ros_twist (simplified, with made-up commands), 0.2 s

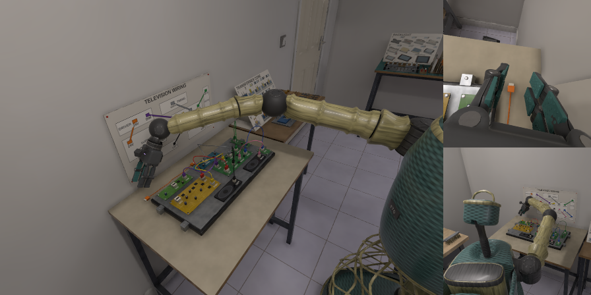R 1090 -67 107, 34 47 -81, 81 -59 -1, 40. Base. Camera 584 549 718, 20 -81 -55, -98 -20 -7

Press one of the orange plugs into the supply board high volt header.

twist: {linear: {x: 0.009, y: 0.018, z: -0.101}, angular: {x: 0.34, y: -0.22, z: 0.52}}
gripper: {position: 0.040}
cmd_vel: {linear: {x: 0.000, y: 0.000}, angular: {z: 0.00}}
